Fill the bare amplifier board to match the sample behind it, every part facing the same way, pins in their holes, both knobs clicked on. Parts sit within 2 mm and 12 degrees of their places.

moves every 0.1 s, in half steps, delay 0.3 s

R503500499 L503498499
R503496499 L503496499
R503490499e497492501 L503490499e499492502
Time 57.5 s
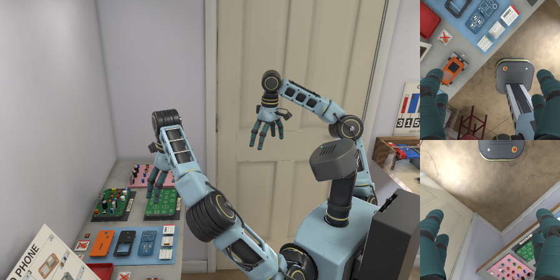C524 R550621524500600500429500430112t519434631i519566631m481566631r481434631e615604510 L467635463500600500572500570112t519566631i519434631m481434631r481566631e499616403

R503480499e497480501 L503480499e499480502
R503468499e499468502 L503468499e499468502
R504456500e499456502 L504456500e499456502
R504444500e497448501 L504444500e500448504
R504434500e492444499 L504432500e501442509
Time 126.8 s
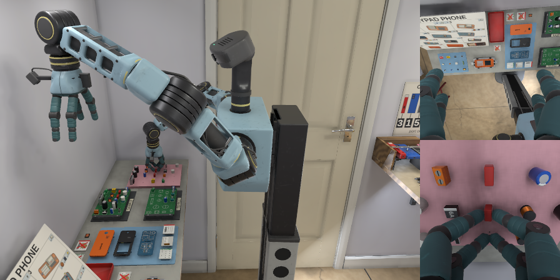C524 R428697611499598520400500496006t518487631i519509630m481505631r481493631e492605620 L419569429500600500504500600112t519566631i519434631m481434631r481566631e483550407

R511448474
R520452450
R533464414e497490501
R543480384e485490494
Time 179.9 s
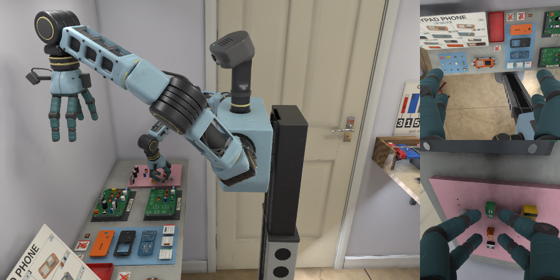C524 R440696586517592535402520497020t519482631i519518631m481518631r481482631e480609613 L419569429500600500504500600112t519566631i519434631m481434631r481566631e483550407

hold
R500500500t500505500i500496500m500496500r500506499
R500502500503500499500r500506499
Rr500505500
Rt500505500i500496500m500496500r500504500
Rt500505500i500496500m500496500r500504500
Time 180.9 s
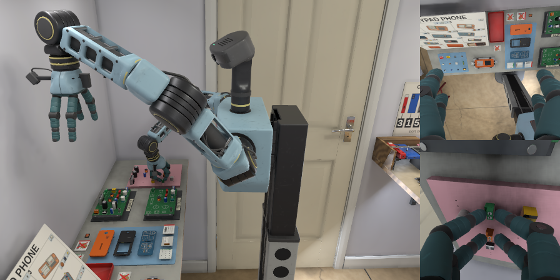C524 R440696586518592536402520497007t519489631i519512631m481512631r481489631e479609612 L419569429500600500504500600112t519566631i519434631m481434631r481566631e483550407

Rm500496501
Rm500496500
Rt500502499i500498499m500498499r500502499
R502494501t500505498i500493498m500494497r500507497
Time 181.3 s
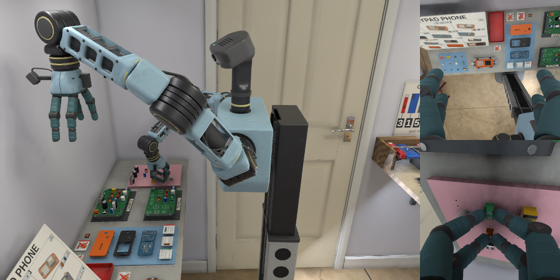C524 R439696586518592536402520497008t519488631i519512631m481508631r481494631e479609612 L419569429500600500504500600112t519566631i519434631m481434631r481566631e483550407

R502488501t500509496i500488495m500489494r500512493
R501470498t500508497i500488496r500512494
R502454496500494500500
R497442490500478500500
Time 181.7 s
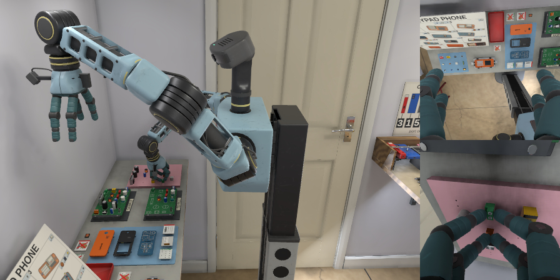C524 R439696586518592536402520497005t519490631i519511630m481507631r481495631e479609612 L419569429500600500504500600112t519566631i519434631m481434631r481566631e483550407

R493442484500456500500
R490454472500428500500e501476503
R487470462500404500500e498480499
R487484453500390500500e498482499
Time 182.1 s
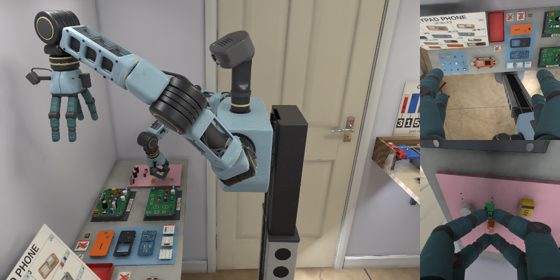C524 R439689585516592536402520491004t519491630i519510631m481507631r481495631e481606614 L419569429500600500504500600112t519566631i519434631m481434631r481566631e483550407

R486494449500384500500
R488498445500380500500
R490498446500380500500
R490498444500380500500
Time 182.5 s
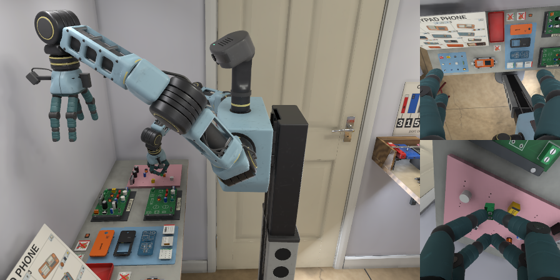C524 R436685580497592539418520446004t519491630i519510631m481507631r481495631e481603614 L419569428500600500504500600112t519566631i519434631m481434631r481566631e483550407

R493498443500380500500e522492515
R495500444500378500500e525492519
R499500444500378500500e535498521
R500498446500378500500e540502523
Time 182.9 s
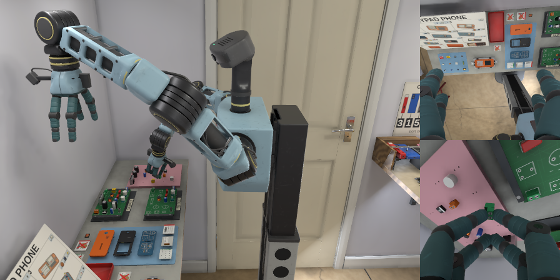C524 R434685571474592529467520408004t519491630i519510631m481507631r481495631e484603615 L419569428500600500504500600112t519566631i519434631m481434631r481566631e483550407

R502498447500380500500
R501498449497380501500
R503498450497378501500e530506512
R504498452497378501500
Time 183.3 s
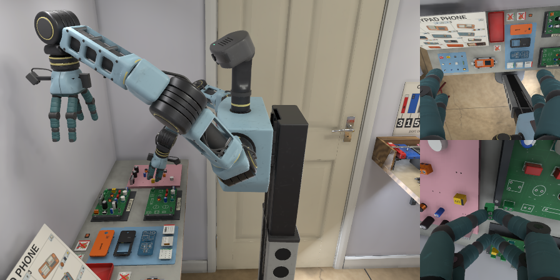C524 R433685562462592508529520407004t519491630i519510631m481507631r481495631e489602618 L419569428500600500504500600112t519566631i519434631m481434631r481566631e483550407

R505500457497380501500
R504508458497384501500
R504518465497392501500
R502528473499414502500
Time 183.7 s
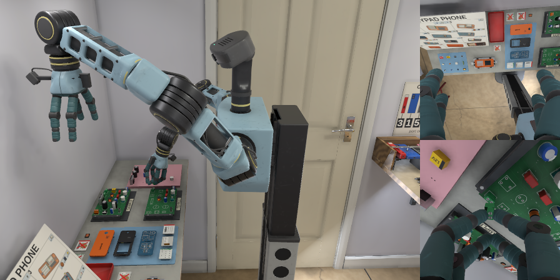C524 R433685554466592483580520443004t519491630i519510631m481507631r481495631e492603620 L419569429500600500504500600112t519566631i519434631m481434631r481566631e483550407

R502534484499440502500e476516486
R504530491e484516491
R503522497500484500500e491518494
Rt500506498i500488495e496508498
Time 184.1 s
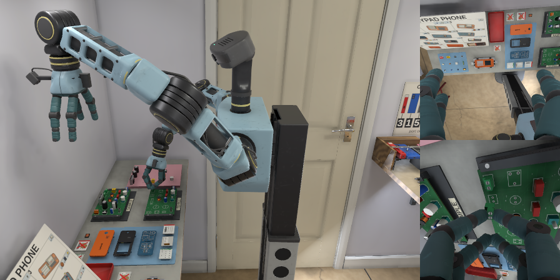C524 R434688548479592467598520493004t519491630i519510631m481507631r481495631e488603618 L419569429500600500505500600112t519566631i519434631m481434631r481566631e483550407

R503506499
hold
hold
hold
